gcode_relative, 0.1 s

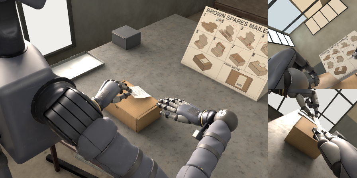R 481 -217 778, -3 41 -91, 2 91 41, 29, tips 55 104 74, 27 144 97, 4 153 102, -18 144 97, -40 123 85. L 434 -22 850, 88 0 -47, -47 -1 -88, 0, tips 16 -40 124, 18 -51 125, 6 -45 63, -10 -43 56, -22 -41 51. Base. Camera -195 -682 1565, 56 56 -61, 72 -70 1

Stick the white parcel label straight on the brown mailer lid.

T2 G91 G1 X-3.3 Y-0.2 Z-6.6
